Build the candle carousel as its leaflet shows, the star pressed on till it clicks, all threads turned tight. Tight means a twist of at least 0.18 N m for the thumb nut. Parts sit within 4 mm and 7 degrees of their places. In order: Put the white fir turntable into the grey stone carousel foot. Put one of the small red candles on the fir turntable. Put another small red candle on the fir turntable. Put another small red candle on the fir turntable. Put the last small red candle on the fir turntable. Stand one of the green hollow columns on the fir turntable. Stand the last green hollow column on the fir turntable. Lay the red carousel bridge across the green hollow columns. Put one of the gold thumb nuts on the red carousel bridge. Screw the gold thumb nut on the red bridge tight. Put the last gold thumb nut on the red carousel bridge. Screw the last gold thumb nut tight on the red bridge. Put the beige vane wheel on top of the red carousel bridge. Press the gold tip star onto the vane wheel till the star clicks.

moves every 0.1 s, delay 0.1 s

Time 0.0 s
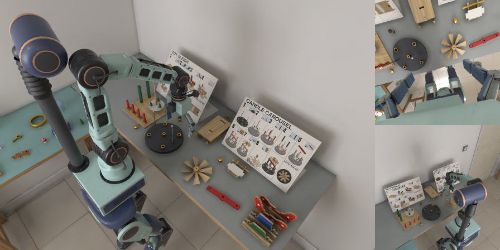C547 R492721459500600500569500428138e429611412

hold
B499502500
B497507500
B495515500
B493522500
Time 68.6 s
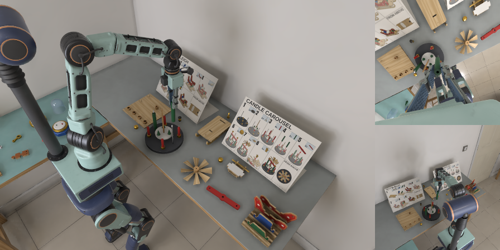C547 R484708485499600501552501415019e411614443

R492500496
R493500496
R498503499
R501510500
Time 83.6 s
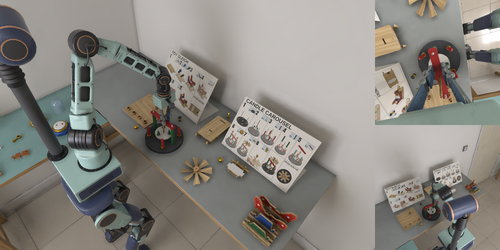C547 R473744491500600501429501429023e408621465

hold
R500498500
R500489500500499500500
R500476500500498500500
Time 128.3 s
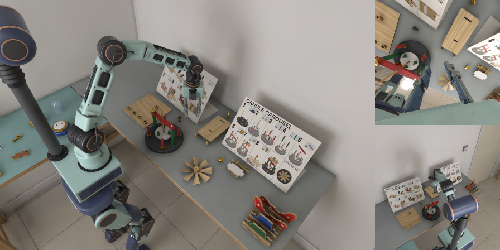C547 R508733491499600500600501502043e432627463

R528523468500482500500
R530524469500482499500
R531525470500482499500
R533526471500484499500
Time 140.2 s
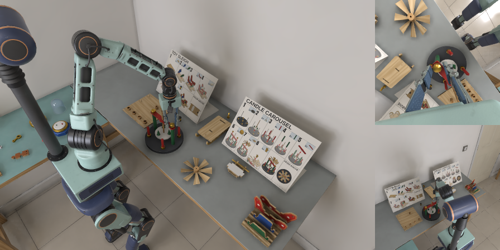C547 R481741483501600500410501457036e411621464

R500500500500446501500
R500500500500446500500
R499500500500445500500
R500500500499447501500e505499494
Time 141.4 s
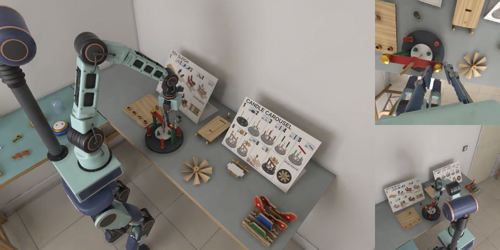C547 R481741484501600500597499476036e419617450

R500500500500445501500
R500501500500446501500
R500501500500445500500e502499498
R500500500500445500500
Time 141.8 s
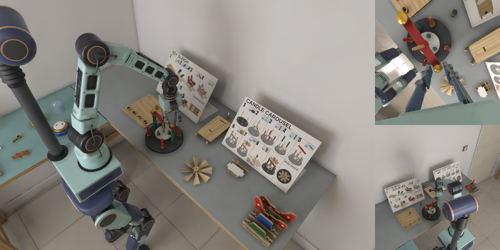C547 R481741484500600500584500555036e421617447

R500500500499447500484
R500500500499465500500
hold
hold
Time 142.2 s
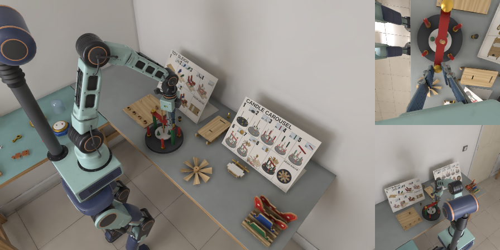C547 R481741484501600499536500593025e422617446

R500500500501503500500
R500500500501520500493
R500500500500541500504
R500500500500553500500
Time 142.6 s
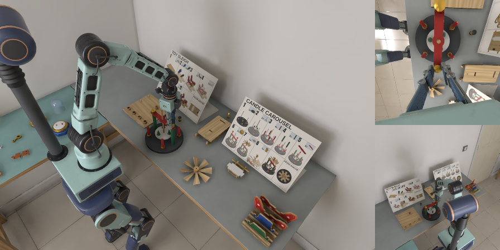C547 R481741484501600500554500584024e422617446

R500500500500556500500
R500500500500556499500
R499500500500556499500
R499500500501555500500
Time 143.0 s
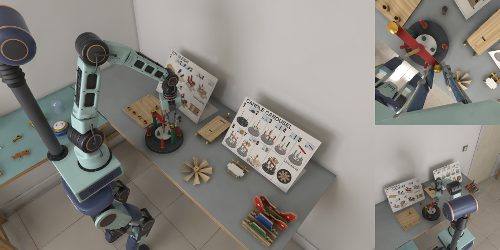C547 R481741484501600500599499516024e421617449

R499500500501555500500
R499500500500555500500e493502508
R499499500500556500500
R498499500500554500500
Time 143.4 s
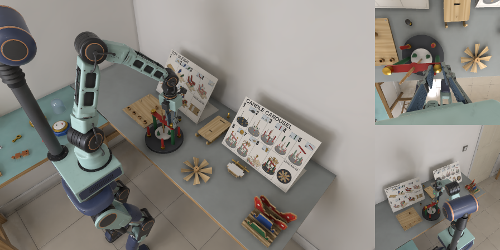C547 R481741484501600500578500438024e419618452

R498499500500555500500
R498499500500555500500
R498499500500556499500
R498499501500556499500e492502512
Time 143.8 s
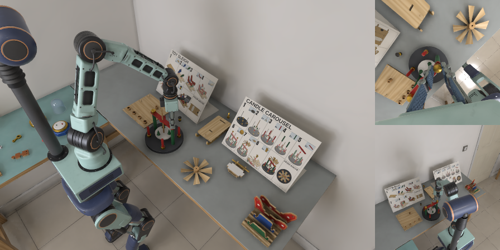C547 R481741483501600500507500400024e417618455

R498499501501556500500
R498499501501556500500
R498499501501556500500
R499499501501555500500e491505515
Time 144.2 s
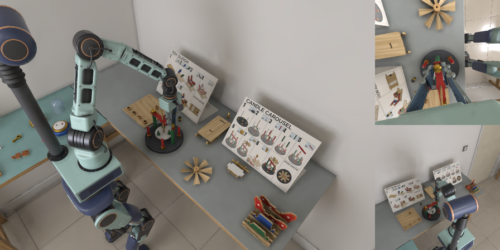C547 R481741483501600500430500429024e413619460

R499499501501554500500
R499499501500555499500
R499499501500555499500
R499499501501555499500
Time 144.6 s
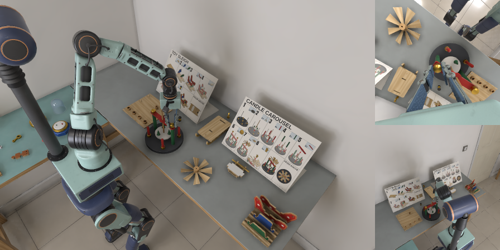C547 R481741483500600500400501504024e410622467

R499499501501555499500
R499499501500555499500
R499499501500553500500
R500499501500536500500
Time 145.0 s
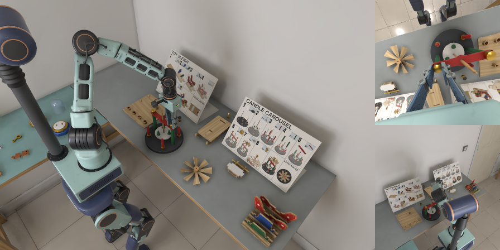C547 R481741483501600500435500576024e405627475

R500499501500515500500
hold
hold
R500498501500499500512
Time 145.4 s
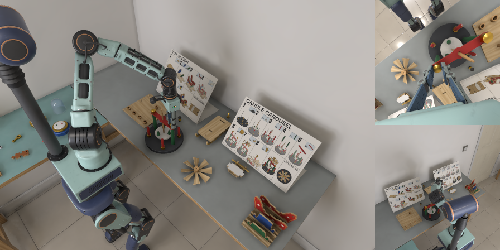C547 R481741483500600500455500589024e403629479

hold
hold
hold
R500501500500492500500
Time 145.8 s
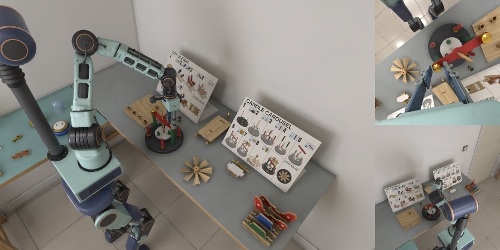C547 R481741484500600500454500589036e403629479

R499501500500471500500
R500500499500452500500
R500500499499446500500
R500500500499446500500e509490482
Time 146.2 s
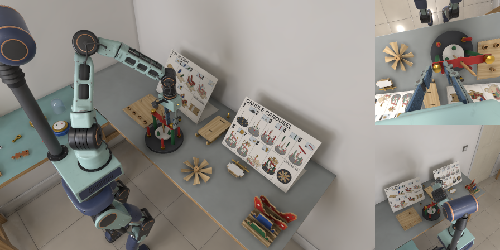C547 R481741483501600500417500556036e406626474

R500500501500445500500
R500500500500446501500
R500500499500445501500
R500500500500445500500
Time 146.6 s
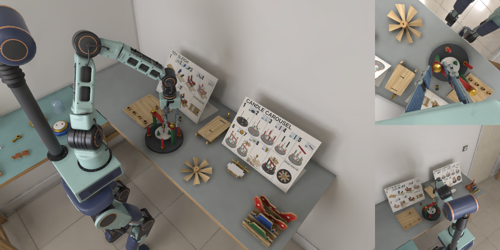C547 R481741484500600500403500476036e410622466

R500500500500447500500
R500500500499446500500
R500500500499446500500
R500500500500446501500
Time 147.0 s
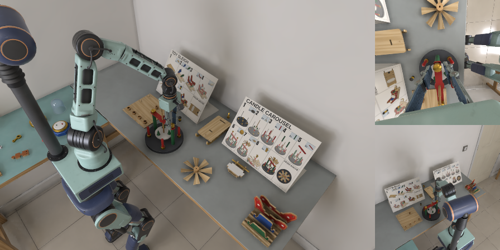C547 R481741484501600500452500412036e414619459

R500500500500446501500e505499493
R500500500500446501500
R500500500500445500500
R501500500500446500500
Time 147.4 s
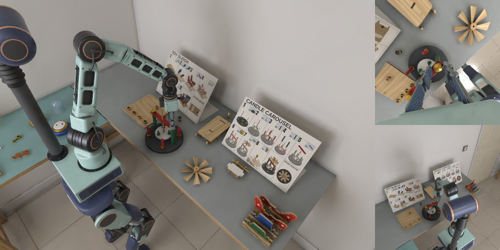C547 R481741484500600500531500405036e416618455

R500500500499446500500
R500500500499446500500
R499500500500446501500
R500500500500445501500
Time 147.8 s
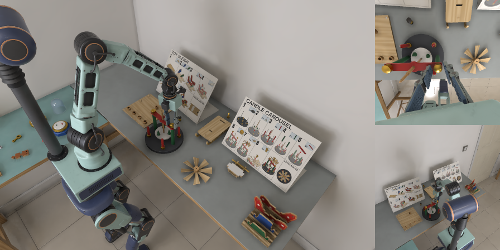C547 R481741484501600500591499459036e419617451

R500500500500446500500
R500500500499446500500
R500500500499446500500
R500500500500445500500
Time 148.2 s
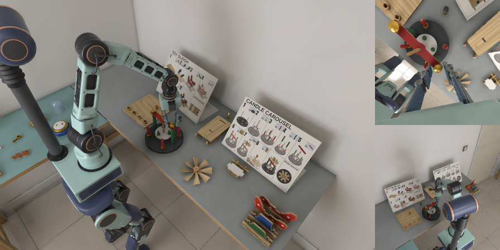C547 R481741484501600500592499538036e421617448

R500500500500445501500
R500500500500454501484e502500499
R500500500500475500500
hold
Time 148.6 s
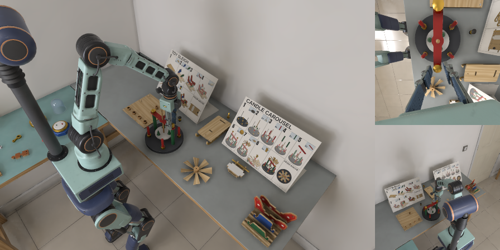C547 R481741484500600500545500589032e422617446

R500500500500501500500
R500500500500511500500
R500500500500531500500
R500500500500548500494
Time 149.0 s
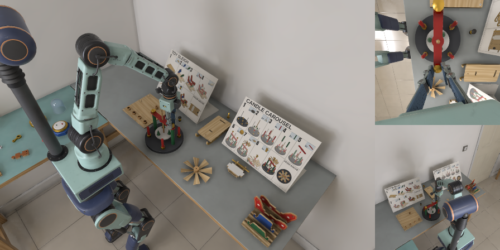C547 R481741484501600500554500584024e422617447

R500500500500555499500
R500500500500555499500
R500500500501556500500
R499500499501556500500
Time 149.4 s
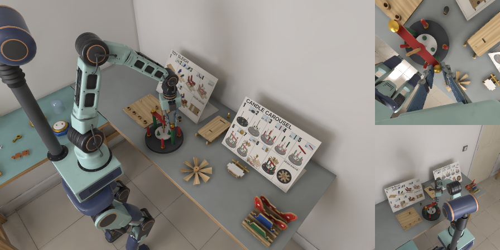C547 R481741484501600500598500519024e421617449

R499500499500556499500
R499500499500555500500
R499500499500555500500e494501509
R498500500500556500500
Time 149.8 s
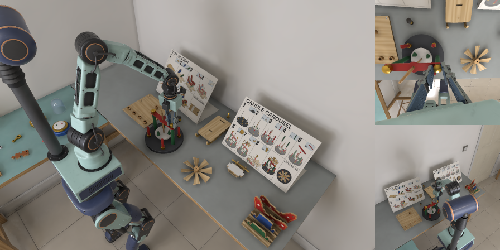C547 R481741484501600500580500440024e419617451

R498500500500556500500
R498500500500556500500
R498500500500555500500
R498500500500555499500
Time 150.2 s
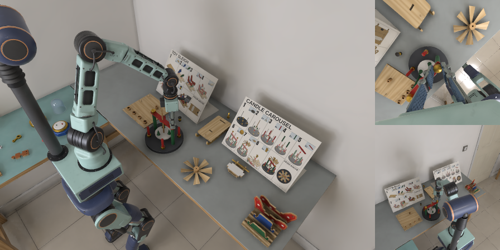C547 R481741483501600500509500400024e417618455

R498499501500555499500
R498499501501554500500e491504513
R498499501501555500500
R498499502501556500500
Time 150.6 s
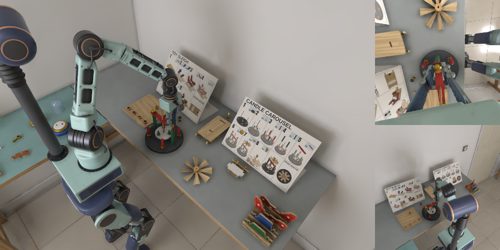C547 R481741483501600500432500427024e414619460

R498499502501554499500
R498499502500555499500
R499499502500555499500
R499499502501554499500
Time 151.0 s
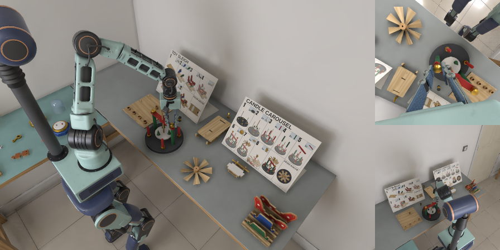C547 R481741483501600499400501502024e410622466

R499499502501555499500
R500499502501556499500
R500499502500555499500e487516526
R500499502500547499500
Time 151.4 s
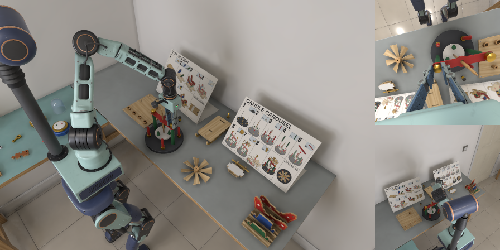C547 R481741483500600500434500575024e406626474

R500499502500526499500
hold
hold
R501499501500499500512
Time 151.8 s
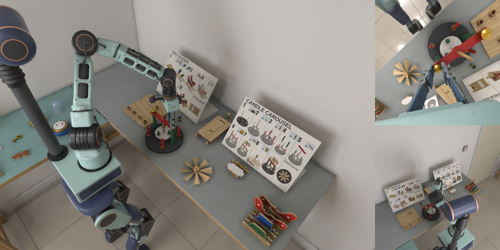C547 R481741483501600500462501593024e403630480

hold
hold
R500500500500500500500
R500500500500499500500
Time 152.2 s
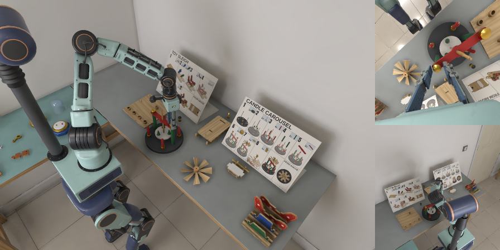C547 R481741484501600500462500592036e403630480

R500500500500482500500
R500500500500462500500
R500500499500452500500
R499500500499448501500
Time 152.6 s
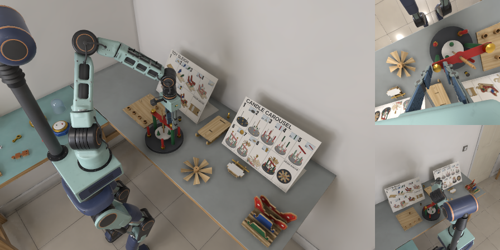C547 R481741484501600500430500572036e404628477

R500500500499449500500
R500500500500449500500
R500500500500448501500
R500500500500449500500
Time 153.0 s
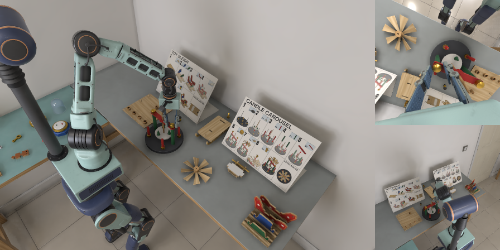C547 R481741484501600500400501502036e409622467

R500500500500449500500
R500500500500449500500
R500500500499450501500e506497491
R500500500499448501500
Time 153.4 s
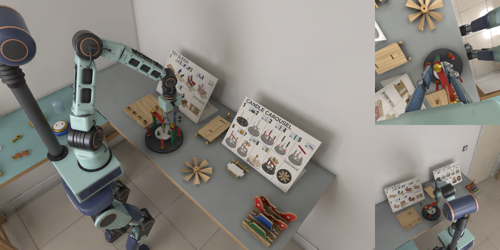C547 R481741484501600500427501432036e413620460

R500500500500448500500
R500500500500449500500
R500500500500449501500
R500500500499450501500
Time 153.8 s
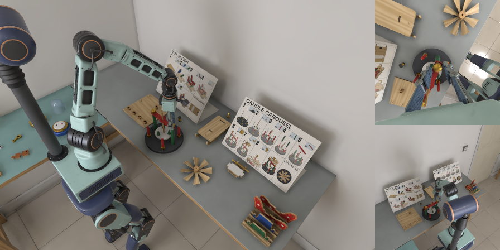C547 R481741484501600500497500400036e416618456

R500500500500449500500
R500500500500450500500
R500500500500449500500
R500500500500449501500
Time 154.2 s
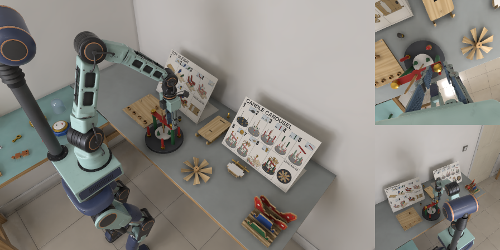C547 R481741484501600500567499426036e418618452

R500500500499449501500e503500497
R500500500499448500500
R499500500500448500500
R500500499500449500500
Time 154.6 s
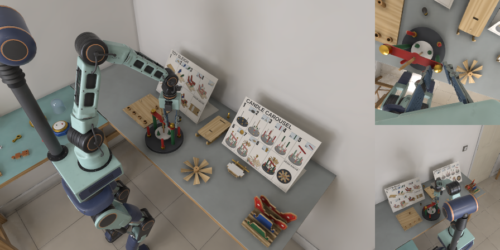C547 R481741484501600500600499494036e420617450

R500500500500449500500
R500500501499448501500
R500500500499449501500
R500501500500449500484
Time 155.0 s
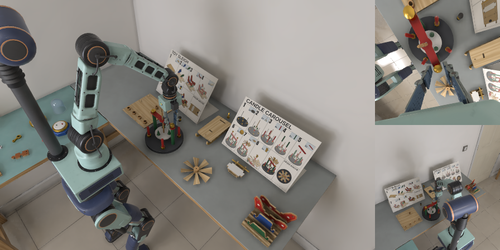C547 R481741484501600500575500566036e421617447

R500500500500467500500
hold
hold
R500500500501503500500
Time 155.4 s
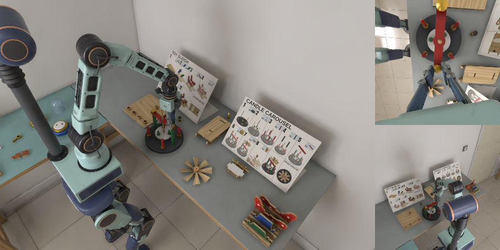C547 R481741484501600499544500590024e423617446

R500500500501520500500
R500500500500542500494
R500500500500553500500e495500509
R500500500500554499500
